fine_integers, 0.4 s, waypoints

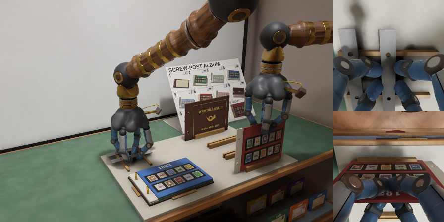R 455 -192 147, 0 0 -100, 71 70 0, 4, tips 0 -11 177, 11 -1 177, -1 13 177, -12 2 177. L 714 158 30, 0 0 -100, -71 -70 0, 29, tips 0 26 178, 23 -3 177, 3 -23 177, -24 2 177. Base. Camera -116 474 506, 82 -45 -34, -49 -87 -2
45511,-19178,14664,12140,28949,56,411,0,-1107,17712,1062,-86,17704,-134,1264,17674,-1219,197,17723,71402,15828,3041,-28976,12075,-23,2860,0,2557,17776,2325,-275,17671,281,-2263,17681,-2408,218,17729,0,0,0

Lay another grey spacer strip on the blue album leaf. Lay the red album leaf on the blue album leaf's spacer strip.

45475,-19227,17813,12125,28950,63,0,0,1619,15648,-2640,117,14594,91,-2489,14526,2582,-201,14523,70638,15944,6131,-28594,12955,-13,1377,0,1928,17499,1528,656,17273,-527,-1580,17261,-1408,-391,17228,5,-16,-2
